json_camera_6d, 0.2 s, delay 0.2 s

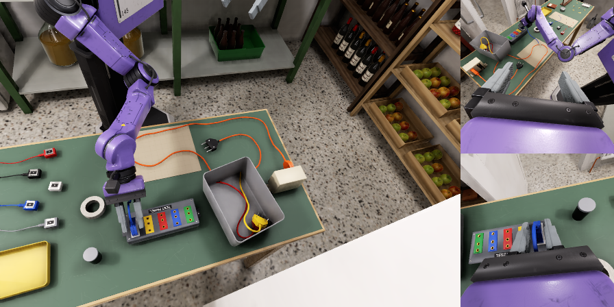R -258 187 697, 13 97 19, -94 18 -29, 30. L 26 -442 795, -56 82 2, -77 -54 35, 94. Camera 792, 16 -52 -84
{"right": {"position": [-0.258, 0.187, 0.697], "rotation": [0.320, 0.141, -0.937, -0.939, 0.179, -0.294], "gripper": 0.030}, "left": {"position": [0.026, -0.442, 0.795], "rotation": [-0.297, -0.178, -0.938, -0.770, -0.537, 0.346], "gripper": 0.094}}

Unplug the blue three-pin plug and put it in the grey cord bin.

{"right": {"position": [-0.257, 0.182, 0.693], "rotation": [0.320, 0.141, -0.937, -0.939, 0.179, -0.294], "gripper": 0.000}, "left": {"position": [0.026, -0.442, 0.795], "rotation": [-0.297, -0.178, -0.938, -0.770, -0.537, 0.346], "gripper": 0.094}}
